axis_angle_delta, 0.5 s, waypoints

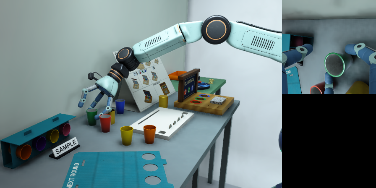R 718 309 59, 35 60 -72, -36 -63 -69, 67, tips 0 -42 146, 36 21 146, -36 21 147. Base. Camera 129 1127 398, 40 -88 -26, -91 -42 1

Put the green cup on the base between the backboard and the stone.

position: 0.0 -0.1 0.1; rotation: 0.03 -1.00 0.08 0.2; gripper: 4.3; thumb: 0.0 1.2 0.0; index: -1.1 -0.7 0.0; middle: 1.1 -0.7 0.0
base: 0.0 0.0 0.0
